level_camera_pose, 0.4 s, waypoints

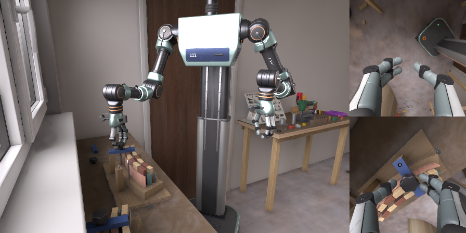R -253 360 924, 2 100 3, 21 -3 98, 46, tips 0 -32 145, 12 32 147, -12 32 147. L 373 303 885, 0 100 1, -33 -1 94, 23, tips 0 21 145, 12 -19 146, -12 -19 146. Base. Camera 1320, 0 25 97, 100 1 0
R437590481502600503521497598046t500500500i500500500m500500500 L593576471500600501467499594023t500500500i500500500m500500500 B500500500

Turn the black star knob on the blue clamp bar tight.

R437590481501600502489498599048t500499501i500501500 L593576471500600500467500594024t500501500
